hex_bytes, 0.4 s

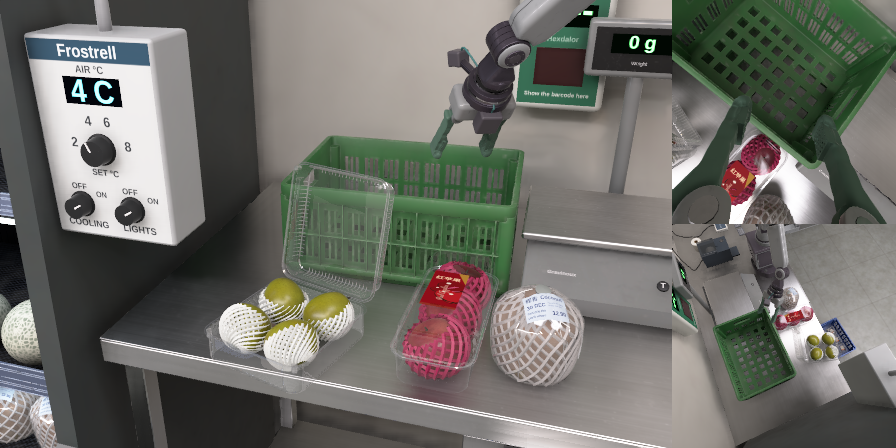R 195 340 1030, -13 82 56, 98 4 17, 66. Camera 598, 0 42 91, 100 1 0

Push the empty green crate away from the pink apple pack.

6FDC318DE783787B664A8
